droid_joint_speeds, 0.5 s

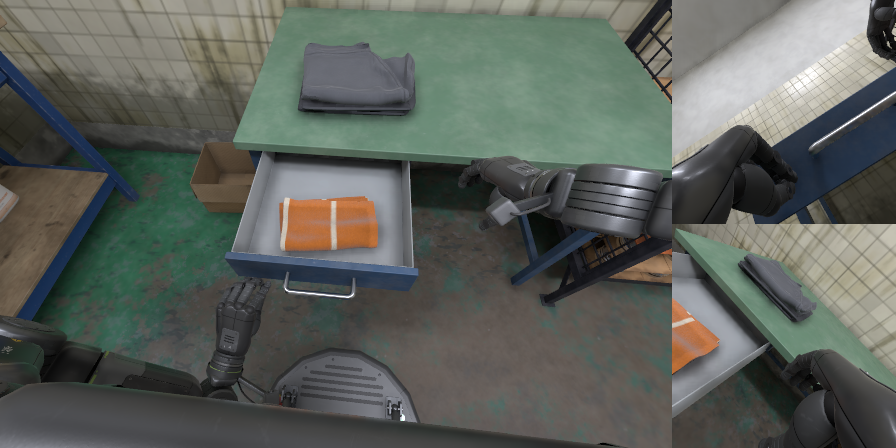R joints 111 66 -123 132 38 -48 71, 435 -212 883, 13 4 -99, 95 30 14, 73, tips 15 2 125, 21 90 126, 4 91 125, -12 91 122, -27 92 108. L joints 24 47 -108 100 -98 -100 129, 291 184 728, 93 -15 -32, -32 5 -95, 0, tips 14 -40 123, 22 -48 125, 4 -50 125, -13 -51 122, -28 -53 110. Torso joints 250. Base. Head 6 54. Camera 100 7 1323, 52 6 -86, 10 -99 -1

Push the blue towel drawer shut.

[0.00, 0.00, 0.00, 0.00, 0.00, 0.00, 0.00, 0.24, 0.000, 0.000, 0.000, 0.000, 0.000, 0.000, 0.000, 0.000, 0.000, 0.000, 0.000, 0.000, 0.000, 0.000, 0.000, 0.04, 0.00, 0.03, -0.01, 0.04, 0.05, 0.02, 1.00, 0.000, 0.000, 0.000, 0.000, 0.000, 0.000, 0.000, 0.000, 0.000, 0.000, 0.000, 0.000, 0.000, 0.000, 0.000, 0.000, 0.000, 0.000, 0.000, 0.00, 0.00]
